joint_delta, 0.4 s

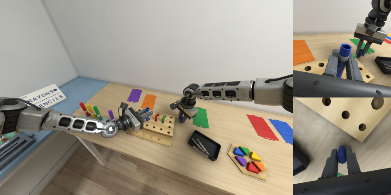R joints 91 28 -121 79 -82 61 -75, 505 -174 35, 0 0 -100, 84 55 0, 18. L joints 72 44 -115 112 -57 -35 -53, 466 23 128, 66 -73 -16, -74 -67 0, 17. Torso joints 432. Base. Head 5 40. Camera 125 7 514, 76 6 -65, 8 -100 0

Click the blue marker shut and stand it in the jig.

R518507505515505516503483 L500500500500500500500483 B500500500
